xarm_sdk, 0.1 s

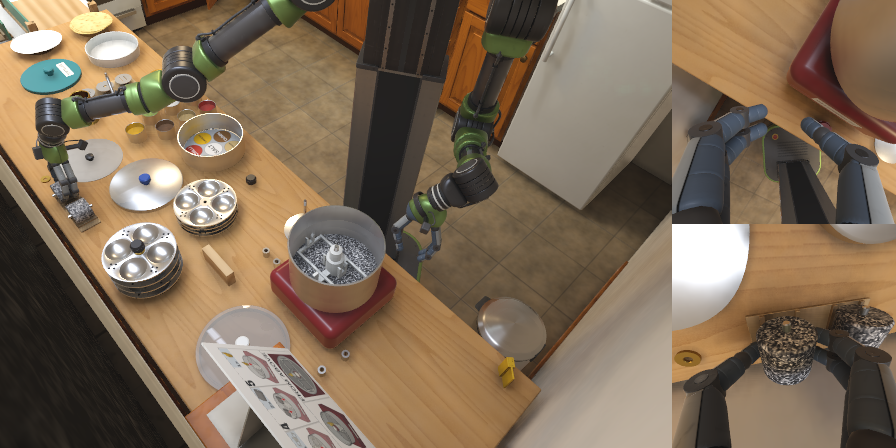R 385 -842 42, 34 8 -94, 48 84 25, 51, tips 0 -31 145, 12 37 146, -12 36 146. L 402 119 134, 33 -10 -94, -13 -99 6, 36, tips 0 27 146, 12 -26 146, -12 -26 147. Base. Camera 1082 37 1064, -60 -10 -79, -22 97 5
right.set_servo_cartesian([384.6, -842.4, 42.0, 165.3, 14.5, 146.3])
right.set_gripper_position(341)
right.move_thumb(0.0, -31.2, 144.7)
right.move_index(11.5, 37.0, 146.4)
right.move_middle(-11.5, 35.9, 146.3)
left.set_servo_cartesian([402.1, 118.8, 133.8, 176.6, -19.6, -6.2])
left.set_gripper_position(246)
left.move_thumb(0.0, 27.4, 145.5)
left.move_index(11.5, -26.2, 146.3)
left.move_middle(-11.5, -26.0, 146.7)
base.move(0.0, 0.0, 0.0)

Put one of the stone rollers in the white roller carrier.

right.set_servo_cartesian([385.4, -842.4, 89.4, 165.3, 14.6, 146.3])
right.set_gripper_position(240)
right.move_thumb(0.0, 1.5, 131.5)
right.move_index(11.5, 7.8, 138.7)
right.move_middle(-11.5, 5.1, 138.3)
left.set_servo_cartesian([401.8, 119.3, 133.7, 176.6, -19.6, -6.2])
left.set_gripper_position(247)
left.move_thumb(0.0, 27.5, 145.5)
left.move_index(11.5, -26.6, 146.2)
base.move(0.0, 0.1, 0.0)
